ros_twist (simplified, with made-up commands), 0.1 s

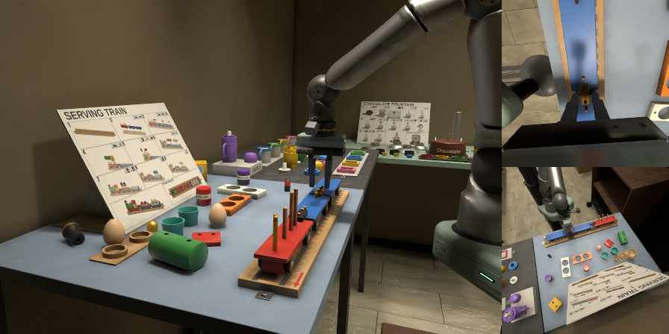R 418 -135 85, -1 0 -100, 87 -50 0, 26. Camera 742 759 318, -16 -97 -20, -99 16 1

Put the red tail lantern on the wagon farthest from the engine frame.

twist: {linear: {x: 0.019, y: -0.196, z: 0.102}, angular: {x: 0.00, y: 0.00, z: 0.00}}
gripper: {position: 0.033}
